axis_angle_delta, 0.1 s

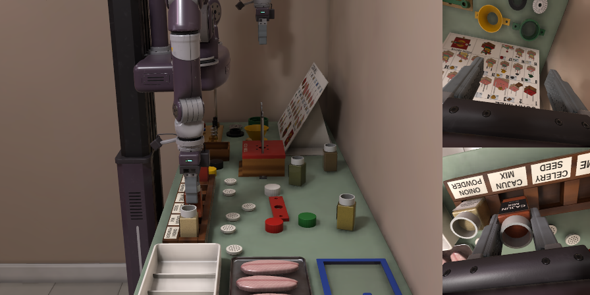R 58 -406 104, 0 1 -100, 1 100 1, 43. L 270 478 378, 0 0 -100, 0 100 0, 94. Base. Camera 188 -1715 649, -4 95 -31, 100 3 -3

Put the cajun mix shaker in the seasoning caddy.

right position: -0.4 -0.6 -0.1; gripper: 3.3
left position: 0.0 0.0 0.0
